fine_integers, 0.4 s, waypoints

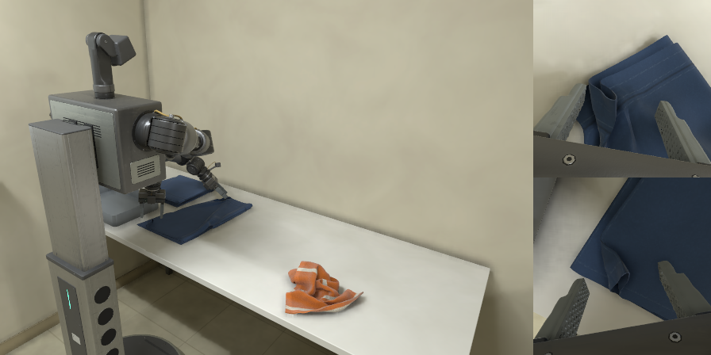R 310 133 52, -5 7 -100, 69 -72 -9, 73. L 698 26 49, 36 -61 -71, -76 -63 16, 74. Base. Camera -720 -1119 850, 79 50 -36, 54 -84 4
30960,13297,5193,-28387,-11333,279,7330,69846,2626,4922,23417,-10006,8540,7354,0,0,0

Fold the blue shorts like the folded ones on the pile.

32088,11076,11586,-28368,-11328,173,7654,70029,2886,11366,23430,-10024,8552,7712,-15,0,5
